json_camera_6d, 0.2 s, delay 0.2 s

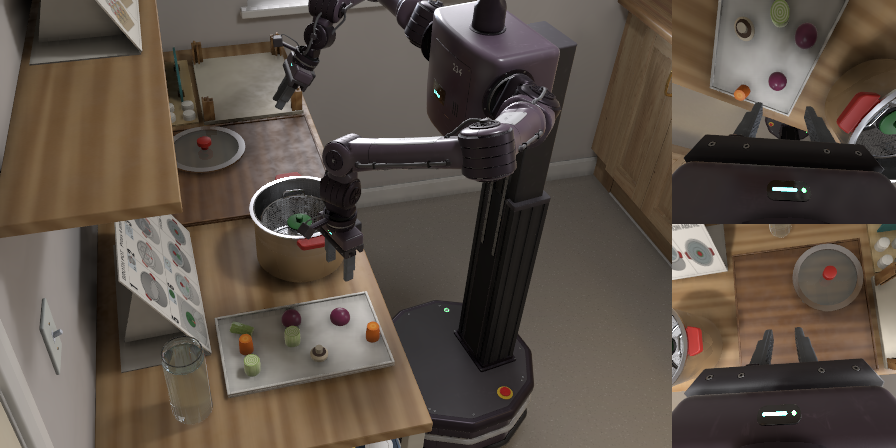R -151 -327 1968, -53 72 46, -21 -63 75, 31. L 8 90 1608, -1 76 65, -53 -55 64, 61. Base. Camera 1263, 1 -77 -64
{"right": {"position": [-0.151, -0.327, 1.968], "rotation": [-0.823, -0.301, -0.482, -0.209, -0.630, 0.748], "gripper": 0.031}, "left": {"position": [0.008, 0.090, 1.608], "rotation": [-0.847, 0.341, -0.408, -0.531, -0.551, 0.643], "gripper": 0.061}, "base": [0.000, 0.000, 0.000]}

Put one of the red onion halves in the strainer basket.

{"right": {"position": [-0.151, -0.326, 1.968], "rotation": [-0.822, -0.301, -0.483, -0.209, -0.630, 0.748], "gripper": 0.031}, "left": {"position": [0.010, 0.156, 1.640], "rotation": [-0.763, 0.415, -0.495, -0.646, -0.494, 0.582], "gripper": 0.061}, "base": [0.000, 0.000, 0.000]}
